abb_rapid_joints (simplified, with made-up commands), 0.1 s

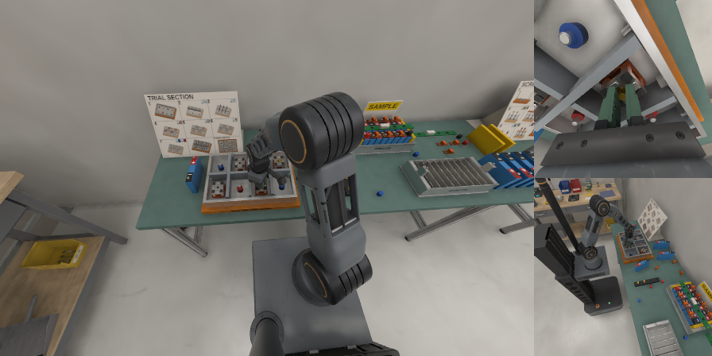R joints -23 25 119 0 36 143, 418 151 92, -1 -1 -100, -87 50 1, 12. Torso joints 522. Base. Head -5 56. Camera 11 161 718, 56 -5 -83, -9 -100 0
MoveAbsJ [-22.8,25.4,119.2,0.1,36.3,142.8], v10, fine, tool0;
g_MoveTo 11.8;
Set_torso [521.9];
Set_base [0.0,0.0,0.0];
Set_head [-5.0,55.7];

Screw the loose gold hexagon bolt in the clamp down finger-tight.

MoveAbsJ [-22.7,25.3,119.3,0.2,36.4,148.1], v10, fine, tool0;
g_MoveTo 0.0;
Set_head [-5.1,55.6];
